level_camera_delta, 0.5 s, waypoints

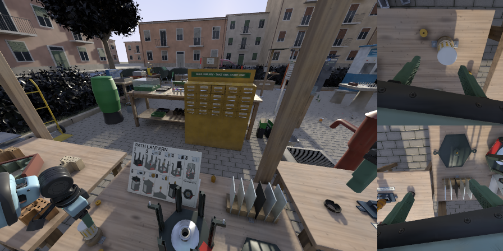R 405 228 169, 1 100 0, -100 1 4, 110. L -406 540 262, 1 100 0, -90 1 43, 76. Base. Camera 1433, 0 47 88, 100 0 0

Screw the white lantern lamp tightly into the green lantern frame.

R500500500500500501500 L487509500501501501500 B499500500
